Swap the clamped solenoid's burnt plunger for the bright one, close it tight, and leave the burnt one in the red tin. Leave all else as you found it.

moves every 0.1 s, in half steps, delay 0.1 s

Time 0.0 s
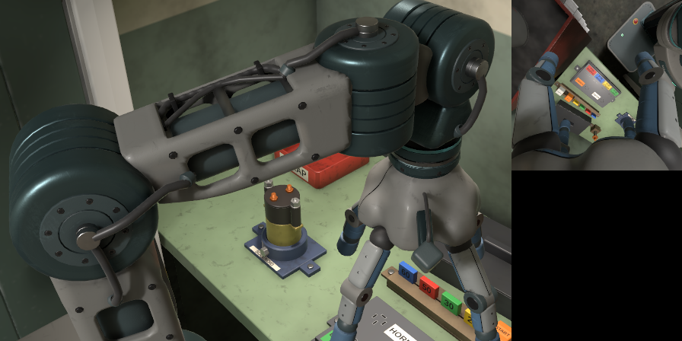C536 R532629373500600500440500580161t500407658i593500658m500593658r407500658e467572347

hold
Ri503500499r497500499
Ri511500495r489500495
Ri518500490r482500490
Ri523500486r477500486
Ri515500490r485500490
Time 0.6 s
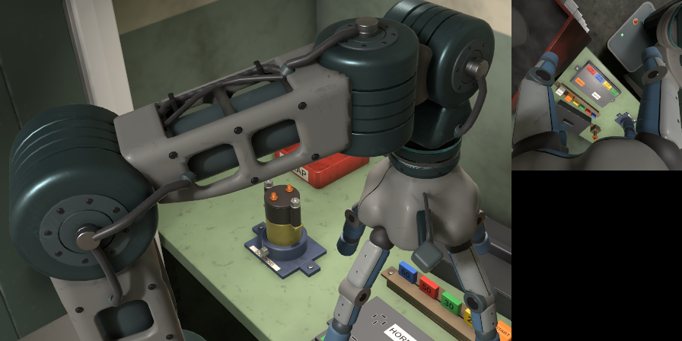C536 R532629373500600500440500580161t500407658i606500652m500593658r394500652e467572347

Ri514500490r486500490
Ri509500492r491500492
hold
Rt500501500m500499500
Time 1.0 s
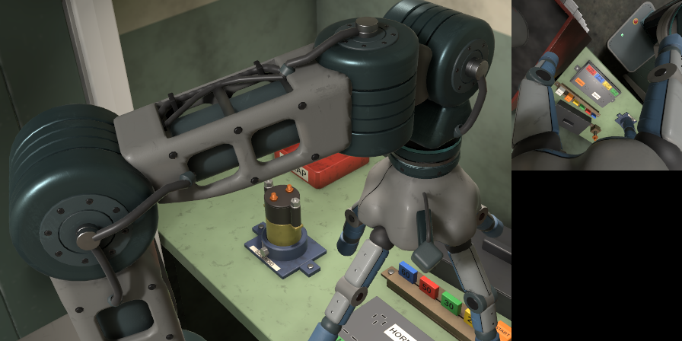C536 R532629373500600500440500580161t500407658i622500640m500593658r378500640e467572347

R499500504t500512500i501500499m500488500r499500499
R498502509
R498502509t500511499m500489499
Rt500511499m500490499
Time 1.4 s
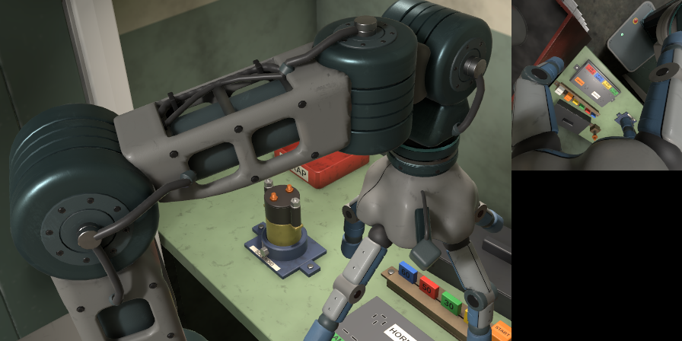C536 R532629374500600500440500580146t500418658i624500638m500583658r376500638e467572347

R499500502t500512500m500489500
Rt500512500m500488500
Rt500513500m500488500
Rt500512500m500488500
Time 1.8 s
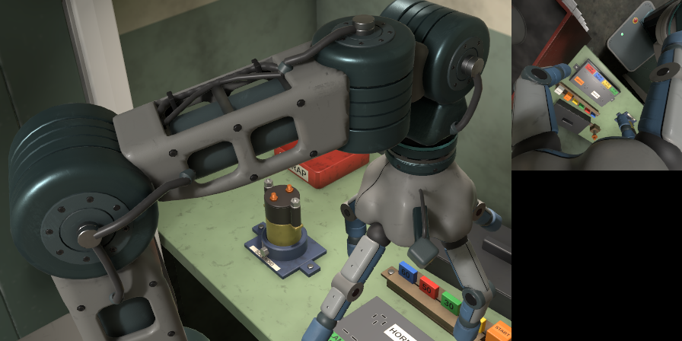C536 R531629375500600500440500580119t500432657i624500638m500570658r376500638e466572348

Rt500512500m500488500
Rt500512500m500488500
R500500500500502500500t500512500m500488500
R502500504500506500500t500512492m500488500
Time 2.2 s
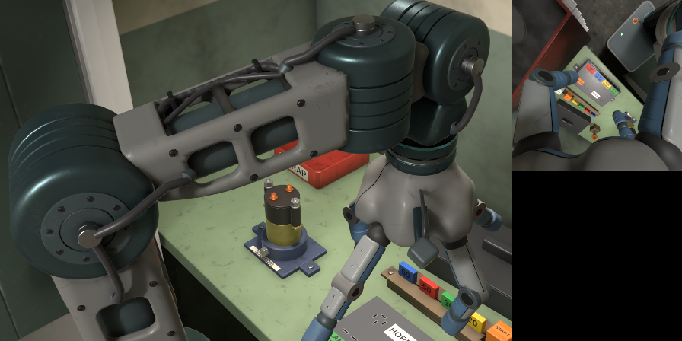C536 R531629375500600500440500580090t500448657i624500638m500556658r376500638e466572348

R504502508500512500500t500512482m500488492
R504502514500518500500t500514473m500488483
R504502517500524500500t500511479m500488474
R506502521500530500500t500510488m500488477e507500519
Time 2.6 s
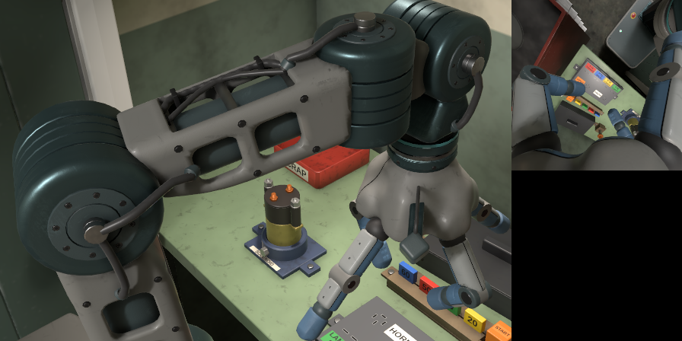C536 R532629377500600500449500586056t500466635i624500638m500541647r376500638e467572348

R506504526500536500500t500509496m500489485e509500523
R505504531500542500500m500490493e510500522
R506504534500548500500t500506499m500491497e510500522
R507506538502552501500t500504500e511498525
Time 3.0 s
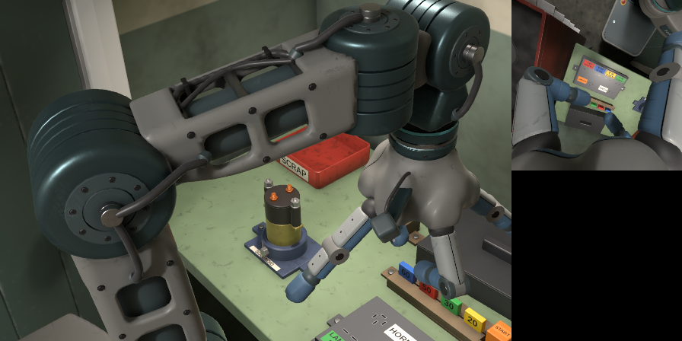C536 R533630382500600500475500597033t500476628i624500638m500528628r376500638e469573352

R506508542502558501500t500503500m500495500e511498527
R504508545500562500500t500502499i499500501m500498499r501500501e509500529
R504508548500566500500t500505496i496500504m500493495r504500504e510502532
R501508551500570500500t500502499i499500501m500497498r501500501e510500535
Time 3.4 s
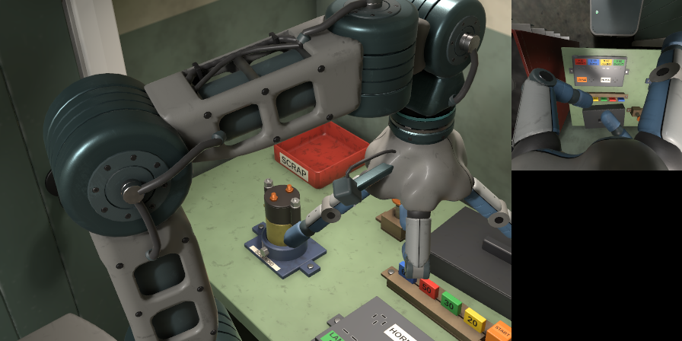C536 R534631391499600501518499598024t500480627i624500638m500522627r376500638e471572358

R502508554502574501500t500499501i501500499m500499501r499500499e509498536
R497508556502576501500m500502503e506498539
R496508557499580502500
R492510559499582502500
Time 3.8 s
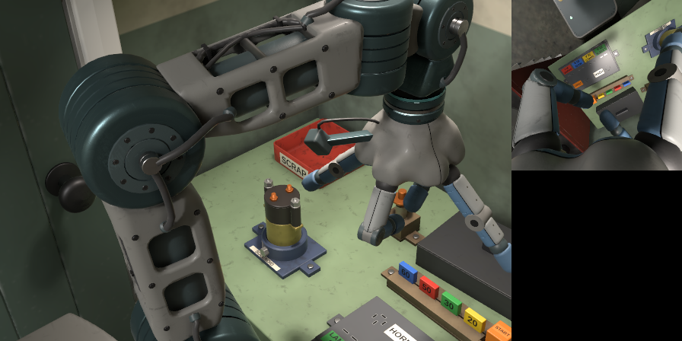C536 R534633403499600502567499575021t500480627i623500639m500520627r377500639e473572366

R491510560499584502500
R489510559500584500500
R486510559500586500500
R482510558502586501500e491500545
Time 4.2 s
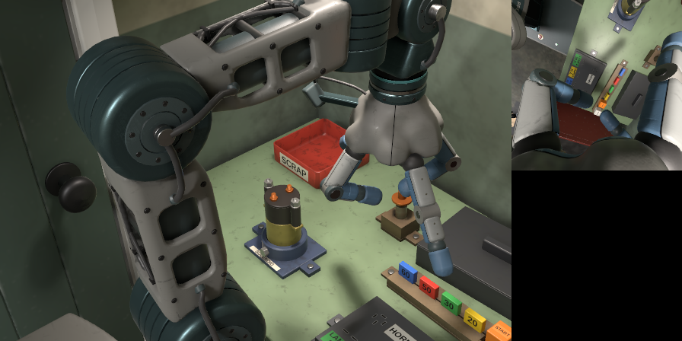C536 R532635415499600501597501522022t500480627i624500638m500520627r376500638e473572374

R479510558500586503500
R478510557499584502500
R476510553499584502500
R474510552500582500500
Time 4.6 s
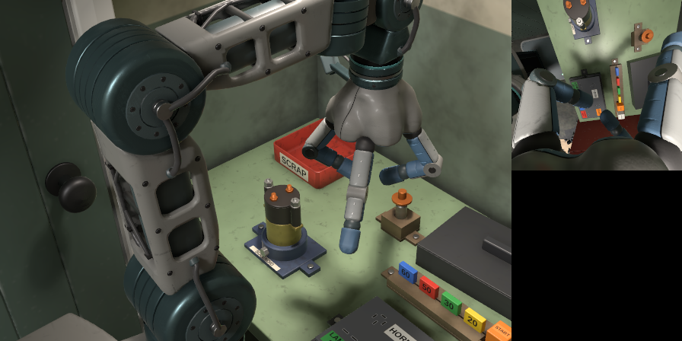C536 R528637428499600501592502461022t500480627i624500638m500520627r376500638e471572383

R474508549500580500500
R471508546497576500500
R471508544497574500500
R471508541500570500500
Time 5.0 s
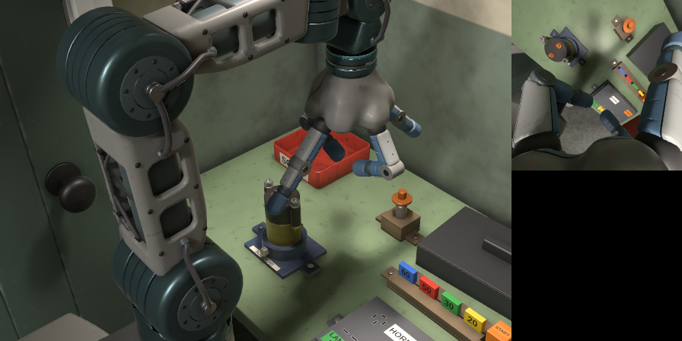C536 R522639438499600500556501417022t500480627i624500638m500520627r376500638e468572391

R472508536500566500500
R473506532500562500500e475500529
R474506531498558499500
R474506528498554499500
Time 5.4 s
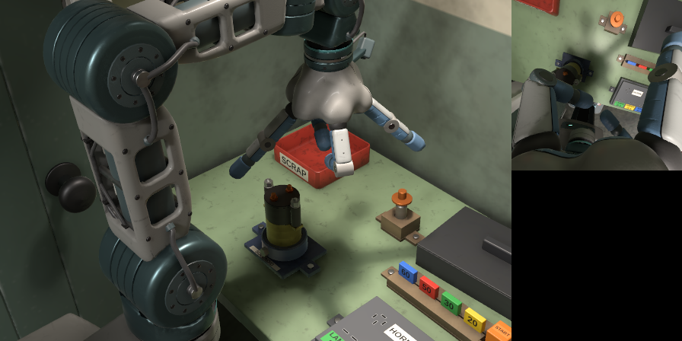C536 R517641445499600501511501401022t500480627i624500638m500520627r376500638e464572396

R476506522500548500500
R480506517500542500500
R483504517500536500500
R486502514500530500500
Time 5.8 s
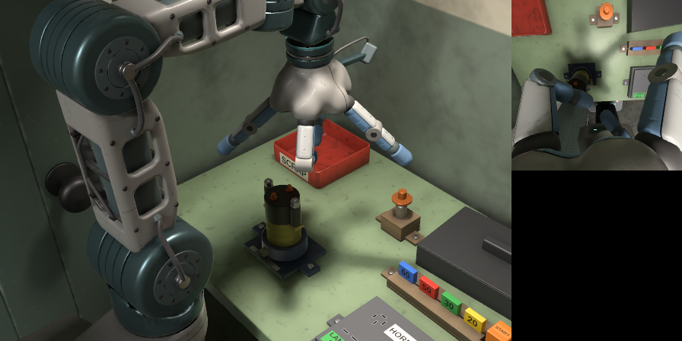C536 R512642450500600500477500403022t500480627i624500638m500520627r376500638e460572400

R488502511500524500500
R491502508500518500500
R493502505500512500500
hold
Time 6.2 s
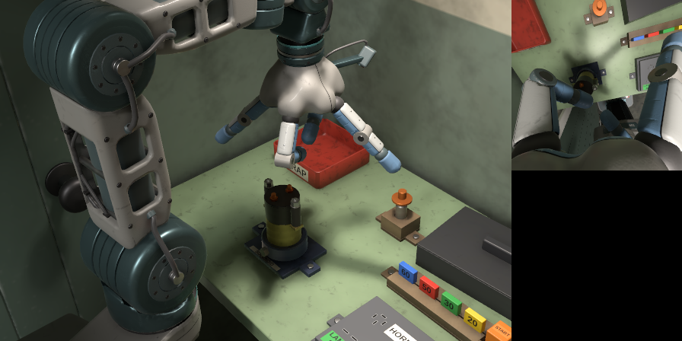C536 R509642452500600500461500408022t500480627i624500638m500520627r376500638e458572402

hold
hold
hold
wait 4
R494512500
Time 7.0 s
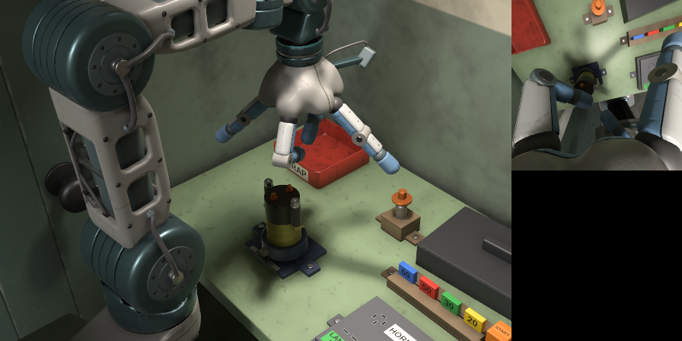C536 R509643452500600500460500408022t500480627i624500638m500520627r376500638e458572402

R489526501498500499500
R486544501
R484554500
R490548499
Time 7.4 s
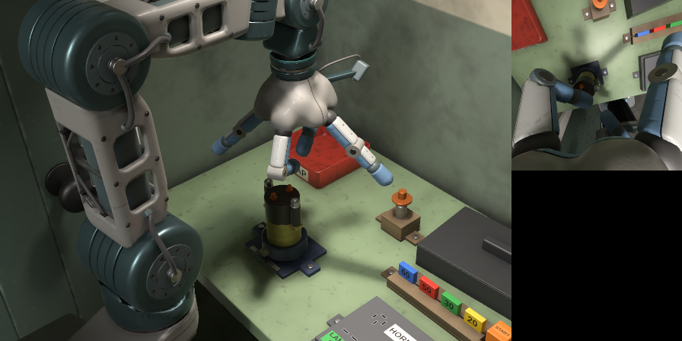C536 R507649452500600499460500408022t500480627i624500638m500520627r376500638e457572402

R496534499
R498518499
hold
hold
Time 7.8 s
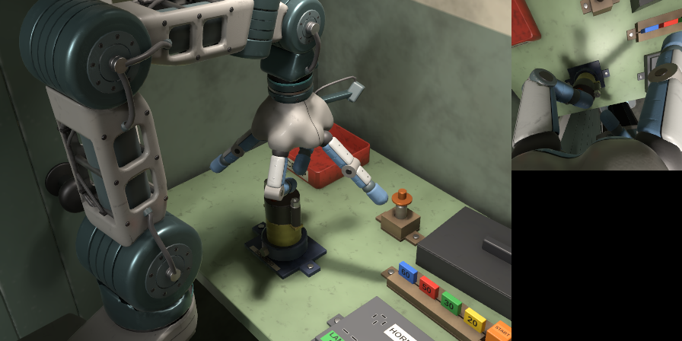C536 R506656452500600499460500408022t500480627i624500638m500520627r376500638e457572403

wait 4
R500502500
R500506500
R500510500
R501510498
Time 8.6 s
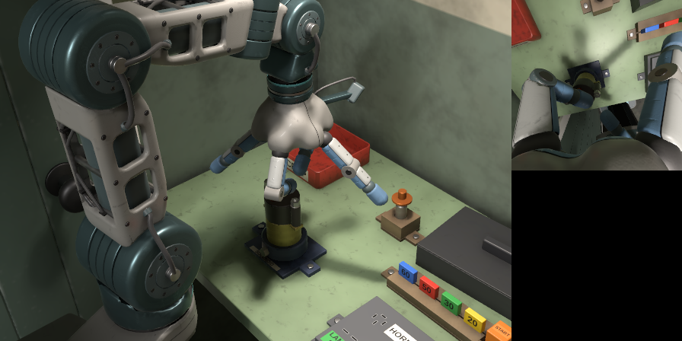C536 R506656452500600500460500408022t500480627i624500638m500520627r376500638e457572403

R501510498
R500512497
R498512499502502501500
R498510499
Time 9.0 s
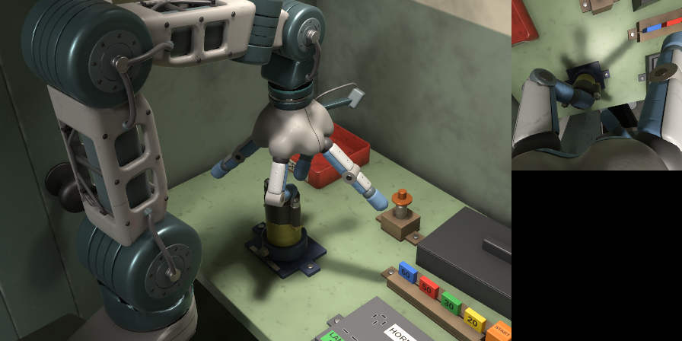C536 R506658452500600500460500408022t500480627i624500638m500520627r376500638e457572403

R501510498
R500512500
R500512500
R500510500
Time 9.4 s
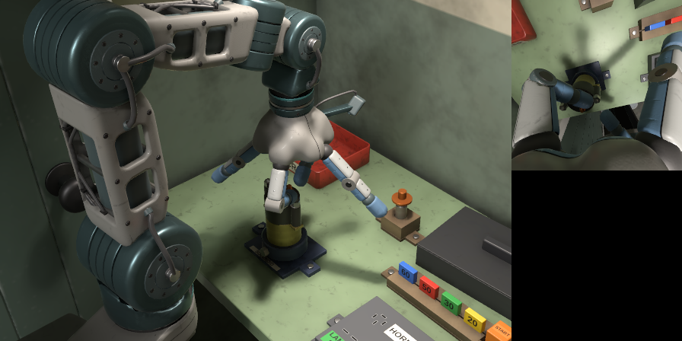C536 R506661452500600500459500409022t500480627i624500638m500520627r376500638e458572404

R500510500
R500510500
R500512500
R500512500
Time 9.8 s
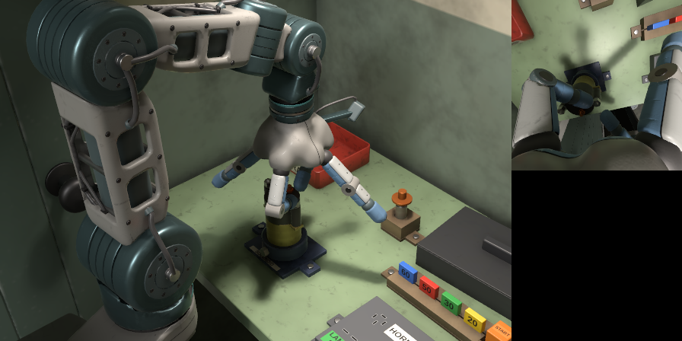C536 R506663452500600500459500409022t500480627i624500638m500520627r376500638e458572404

R500510500
R500510500
R500510500
R501510498
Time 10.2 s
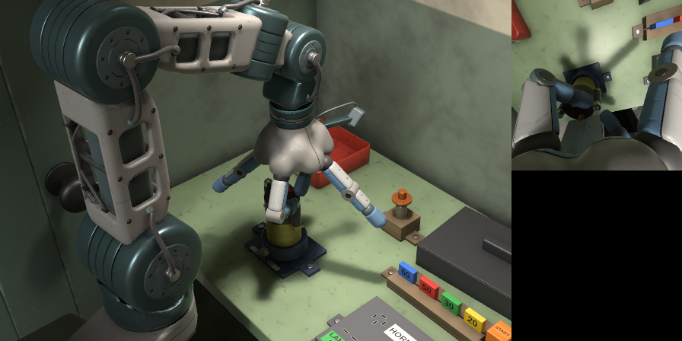C536 R506666452500600500459500409022t500480627i624500638m500520627r376500638e459572405

R501508498
hold
R500498500
Rt500499502
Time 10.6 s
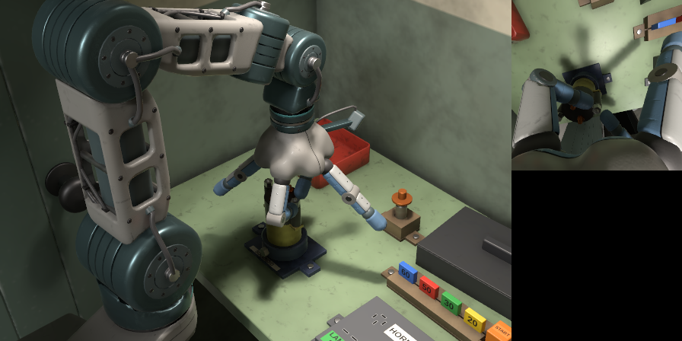C536 R506667452500600500460500409021t500480626i624500638m500520627r376500638e459572405

hold
hold
hold
hold
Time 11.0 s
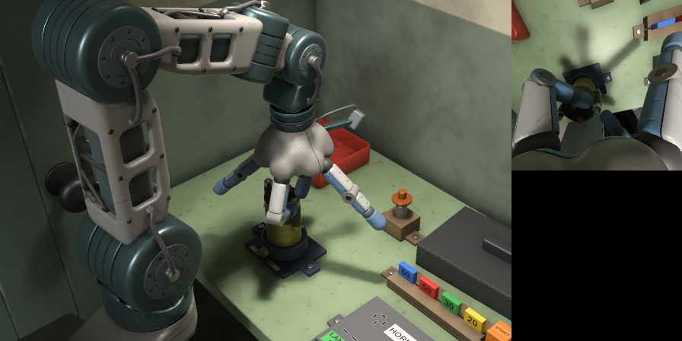C536 R506666452500600500460500409022t500480627i624500638m500520627r376500638e459572405

hold
hold
R498496499t500505500m500495500
R498490499500498500500
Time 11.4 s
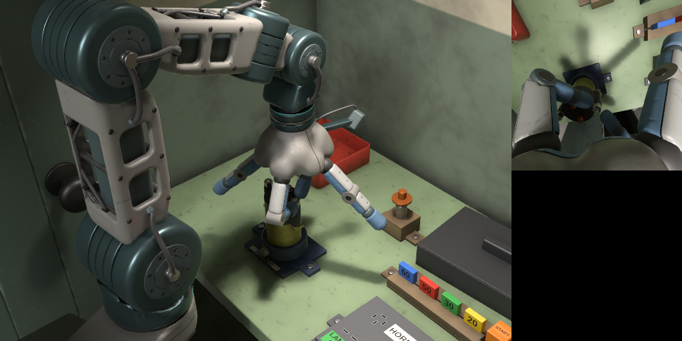C536 R506666452500600500460500409022t500480627i624500638m500520627r376500638e459572405

Rt500505500m500495500
R500496500t500505500m500495500
Rt500505500m500495500
Rt500505500m500495500
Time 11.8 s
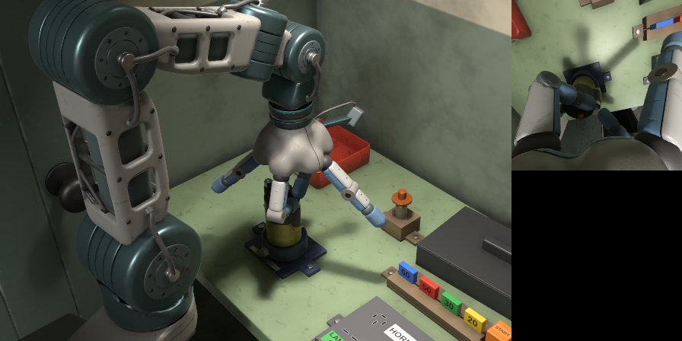C536 R506665452500600500460500408010t500486628i624500638m500515628r376500638e458572405

Rt500500499m500495500
Rt500501499m500499498
Rt500502498i498500502m500497497r502500502
R502502501500490500500i496500503m500498497r504500503
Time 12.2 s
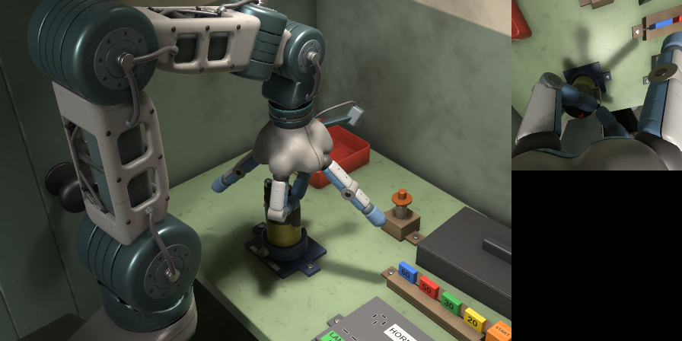C536 R506665452500600500460500408005t500488627i624500638m500511627r376500638e458572405

R500500500500474500500t500503498i496500504m500497497r504500504
R500500500500464500500i495500504m500496497r505500504
R500500500500460500500t500503498i493500505r507500505
R500500500500446500500i494500505m500495496r506500505
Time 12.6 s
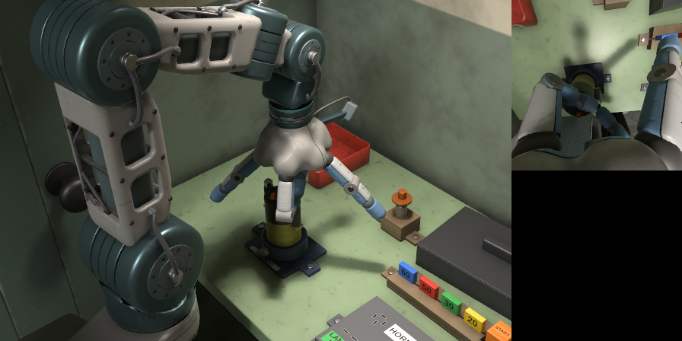C536 R506665452500600500479500402004t500489627i619500643m500512627r381500643e459572404

R500500500500420500500t500504497i493500505r507500505
R500502500500402500500i493500505m500494495r507500505
R501502498500398500500
R501502498500396500500t500504496i494500503m500493494r505500503
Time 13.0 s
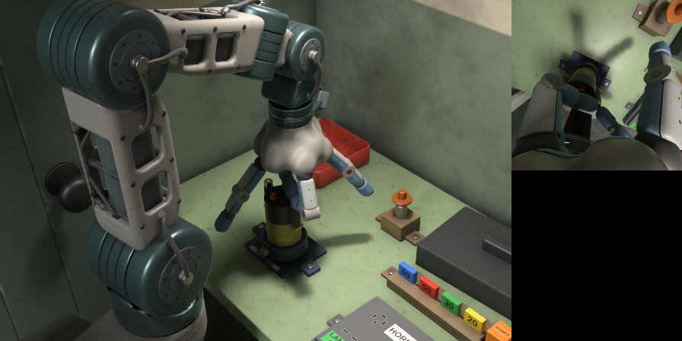C536 R506665452500600500537500407004t500489627i610500649m500512627r390500649e461572402

R501502498500396500500t500505496i495500503r505500503
R501502498500396500500i494500503r506500503
R500502500500398500500i493500504r506500503
R500502500500396500500i494500503r506500503
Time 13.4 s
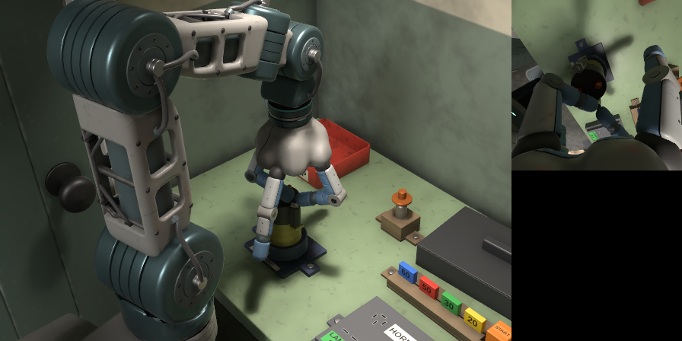C536 R506665452500600500591500458004t500489627i604500652m500512627r396500652e465572399

R501502498500396500500i495500503r506500503
R501502498499396502500
R503502500499396502500
R502502501500396500500
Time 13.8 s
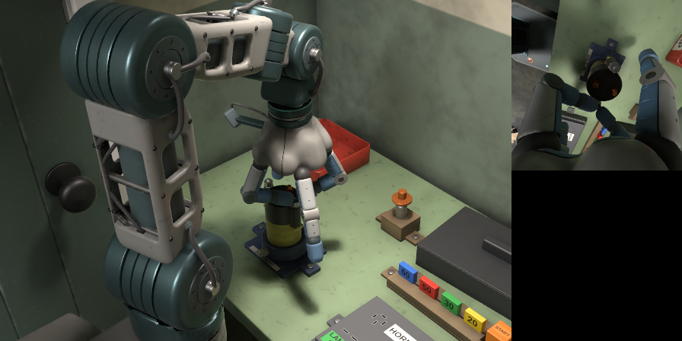C536 R506665452500600500595500532004t500489627i599500656m500512627r402500655e468572396

R502502501500398500500
R502502501500396500500
R502502501500396500500
R502502501500396500500
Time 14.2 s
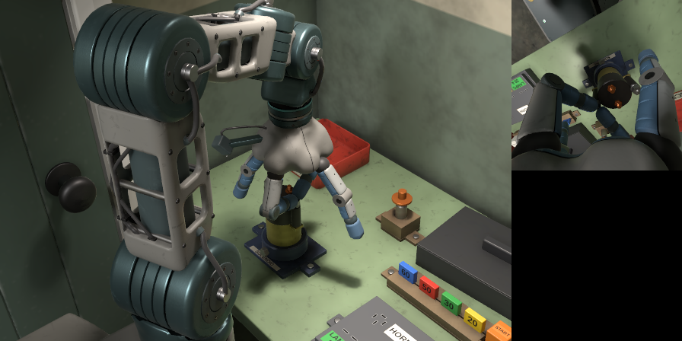C536 R506665452500600500547500588004t500489627i598500656m500512627r402500656e472572394

R502502501500396500500
R502502501500396500500
R502502501500396500500
R502502501500396500500
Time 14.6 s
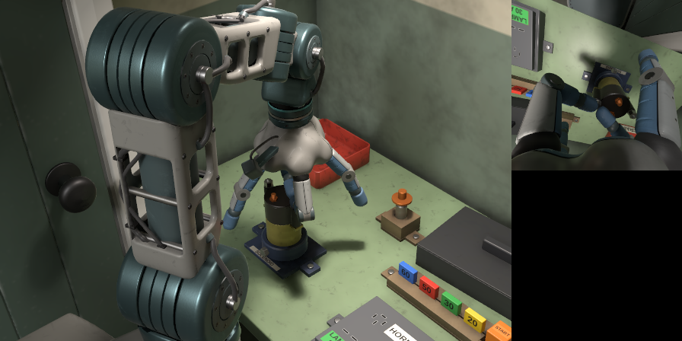C536 R506665452500600500473500596004t500489627i598500656m500512627r402500656e475572392

R502502501500396500500
R502502501500396500500
R500502500500396500500
R500502500500396500500
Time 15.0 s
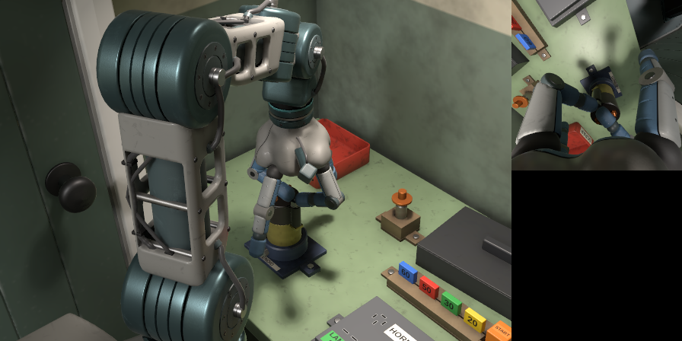C536 R506665452500600500414500551004t500489627i598500656m500512627r402500656e477572391

R500502500500396500500
R500502500498420499500
R500502500500460500500
hold
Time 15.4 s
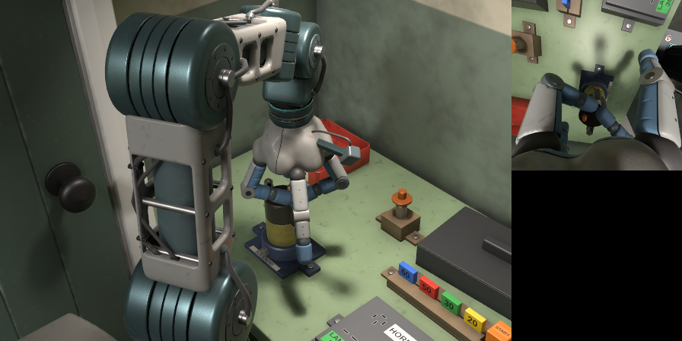C536 R506665452500600500401500490004t500489627i598500656m500512627r402500656e479573390

R500502500500500500500
hold
hold
R500502500500502500500t500504497m500494495
R500502500500504500500t500501499m500498498
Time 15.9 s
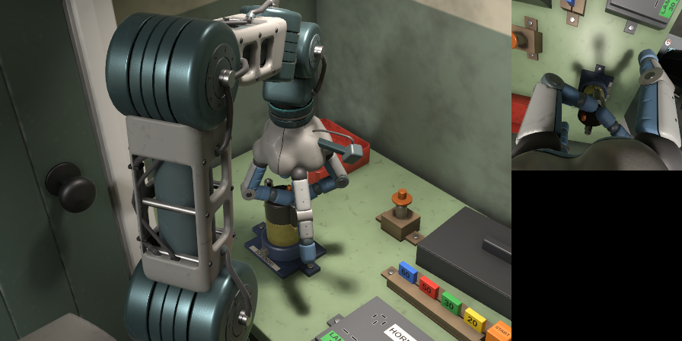C536 R506665452500600500401500488004t500489627i598500656m500512627r402500656e479573390

R500502500500506500500t500499500m500501500
R500502500500512500500t500496500m500504500
R500502500500548500500t500494500m500506500
R500502500500586500500t500491500i513500493m500509500r487500493
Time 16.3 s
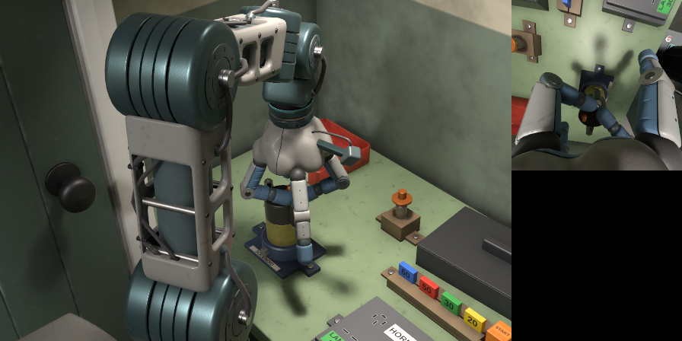C536 R506665452500600500400500496008t500487627i598500656m500514627r402500656e479573390

R500500500500606500500t500494500i519500488m500506500r483500490
R500500500500610500500i518500488r480500487
R500500500500610500500i510500493r486500490
R502500501500610500500i506500495r490500492
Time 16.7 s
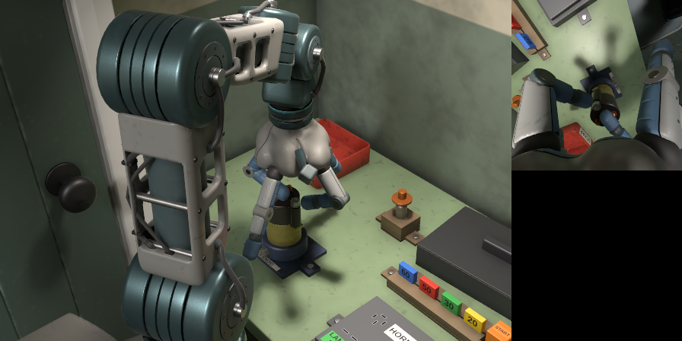C536 R506665452500600500425500566022t500480627i616500645m500520627r385500645e477572391

R500500500499610502500i506500495r494500495
R500500500499610502500i505500495e495500506
R500500500500610500500i505500496r498500498
R500500500500610500500m500500501
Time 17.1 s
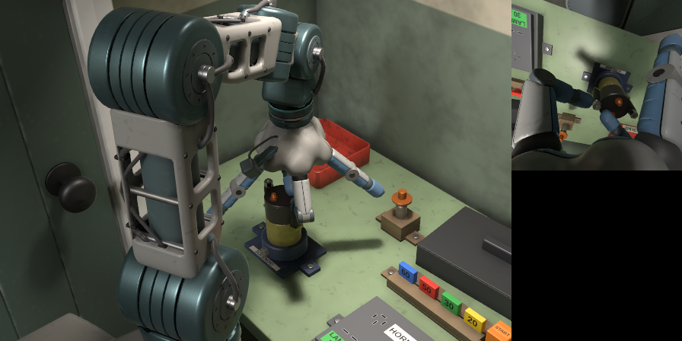C536 R506665452500600500495500600022t500479627i622500640m500520627r377500639e475572392

R500500500500610500500
R500500500500608500500
R500500500500608500500
R500500500500610500500
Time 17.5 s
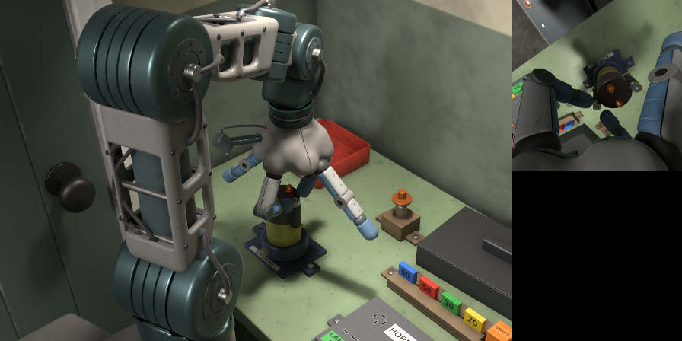C536 R506665452500600500568500573022t500479627i624500638m500520628r376500639e472572394

R500500500500610500500
R500500500500610500500
R500500500500610500500
R500500500500610500500
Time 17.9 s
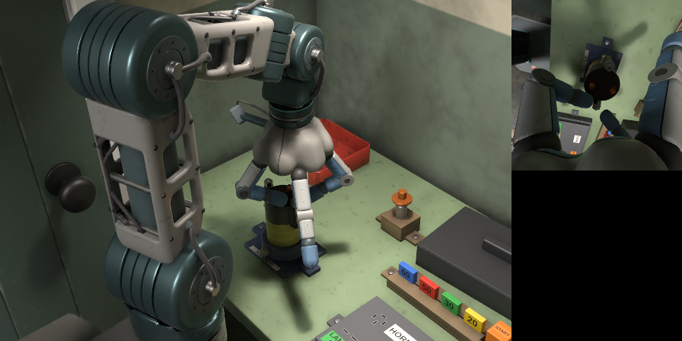C536 R506665452500600500600500501022t500479627i624500638m500520628r376500639e468572397

R501498498500608500500
R500498500500608500500
R500500500500610500500
R500500500500610500500
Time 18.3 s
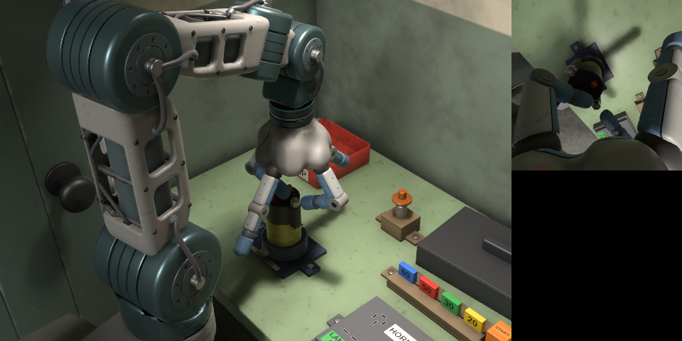C536 R506665452500600500571500429022t500479627i624500638m500520628r376500639e464572400

R500500500498608499500
R500500500498608499500e487500512
R500500500500610500500
R501500498500602500500
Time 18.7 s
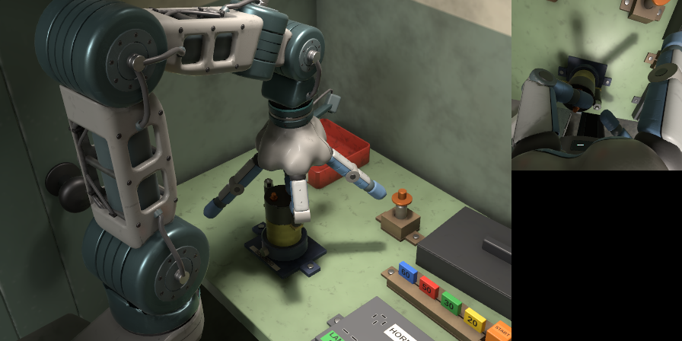C536 R506665452500600500499500400022t500480627i624500638m500520628r376500639e461572403

R500500500500564500500
R499500502500524500500
hold
hold
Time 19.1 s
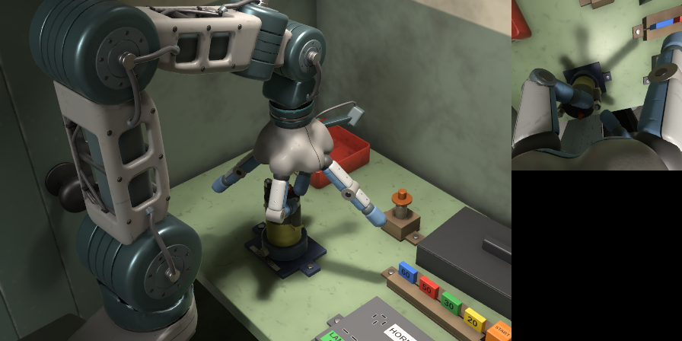C536 R506665452499600500460500408022t500480627i624500638m500520628r376500639e459572405

hold
Rt500505501m500495500
R501498498
Rt500505500m500495500
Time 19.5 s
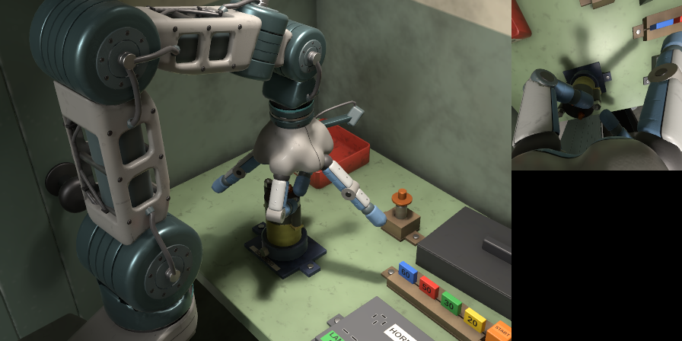C536 R506665452499600500461500408018t500482628i624500638m500518628r376500639e459572405

Rt500505500m500495500
Rt500505500m500495500
Rt500505500m500495500
Rm500495500
